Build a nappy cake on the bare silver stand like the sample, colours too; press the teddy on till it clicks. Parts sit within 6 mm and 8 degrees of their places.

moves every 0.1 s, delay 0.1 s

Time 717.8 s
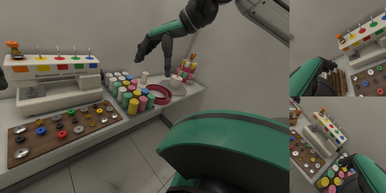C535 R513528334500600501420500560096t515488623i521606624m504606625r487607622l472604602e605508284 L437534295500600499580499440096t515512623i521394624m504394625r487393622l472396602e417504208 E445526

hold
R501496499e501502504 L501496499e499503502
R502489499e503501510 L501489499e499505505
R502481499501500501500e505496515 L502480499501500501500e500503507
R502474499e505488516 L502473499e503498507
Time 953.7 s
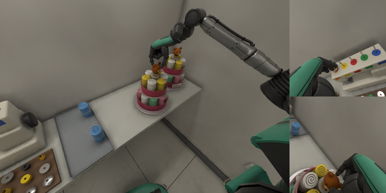C546 R519565368500600500416500554016t515525624i515567626m507544574r491541566l479539559e599541302 L376544257500600500579500439096t515512623i521394624m504394625r487393622l472396602e387535166 E478538

R500496500t500502499i500495498m500500498r500500498l500500499
R500497500m500500497r499500497l501500498
R500497500t500505499i501493499m500500497l501500497
R500497500m500500497r500500497
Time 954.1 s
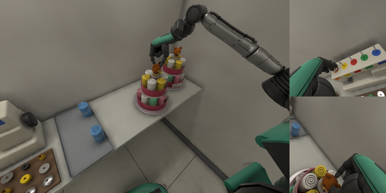C546 R519563368500600500416500554011t515527624i515562625m507544572r490541564l479539558e599540302 L376544256500600500579500439096t515512623i521394624m504394625r487393622l472396602e387535166 E478538

R500496500m500500497l500501498
R500496500r500501498
R500496500t500502500l500501499
Rt500500501i499504501m499500506r500499505l500499504
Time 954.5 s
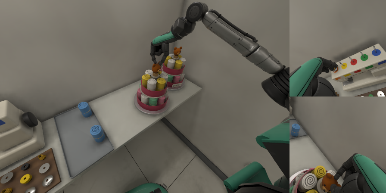C546 R519562368500600500416500554004t515531624i516557624m507544569r490541562l479540556e599539302 L376544256500600500579500439096t515512623i521394624m504394625r487393622l472396602e387535166 E478538

Rt500501500i500502500m499500506r500499505
R500499499t500501501i500504501r500499503
Rt500501500i500502500r500500501
hold
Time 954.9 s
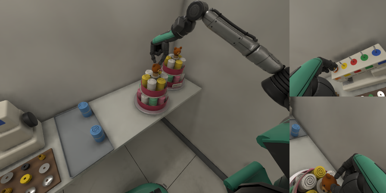C546 R519561368500600500416500554005t515532624i516560625m506544574r490540566l478539559e599539302 L376544256500600500579500439096t515512623i521394624m504394625r487393622l472396602e387535166 E478538

hold
R500500500500504500500
R500501500500509500500
R500502500500511500500
R501503500500511500500
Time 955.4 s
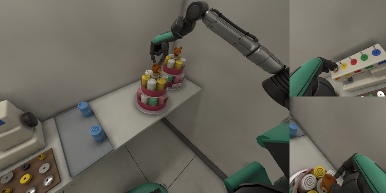C546 R519561368500600500419500558005t515532624i516561625m506544574r490540566l478539560e599539302 L376544256500600500579500439096t515512623i521394624m504394625r487393622l472396602e387535166 E478538

R500505500500509500500
R500507500
R500511500500502500500
R500514500
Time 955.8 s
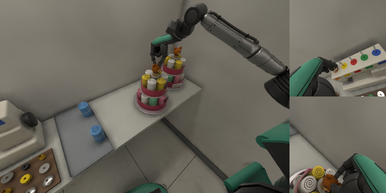C546 R519563368500600500426500568005t515532624i516561625m506544574r490540566l478539560e600539301 L376544256500600500579500439096t515512623i521394624m504394625r487393622l472396602e387535166 E478538

R501520500i499501501
R501524501
R501524501
hold
